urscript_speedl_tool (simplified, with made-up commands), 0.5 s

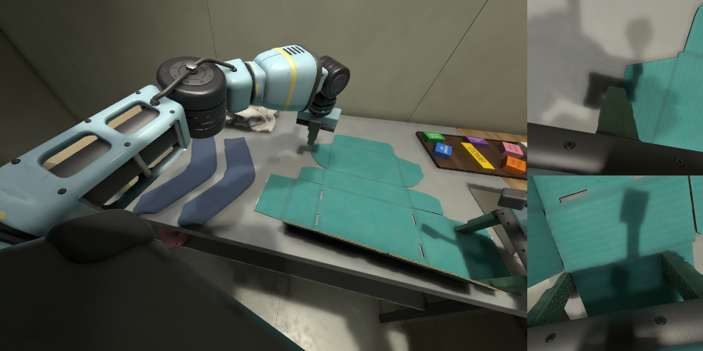R 428 370 127, -19 98 10, 38 -2 92, 105. L 159 348 485, 4 99 17, 92 3 -38, 0. Base. Head 30 47. Camera 1185, 0 73 68, 100 0 0

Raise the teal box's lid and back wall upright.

right: speedl(in_tool([0.005, 0.013, -0.017, 0.01, 0.00, 0.00]), a=5)
right: rq_move(38)
left: speedl(in_tool([0.003, -0.007, 0.029, 0.01, 0.00, -0.06]), a=5)
left: rq_move(254)
set_base([0.001, 0.000, 0.001])
set_head([0.00, 0.00])
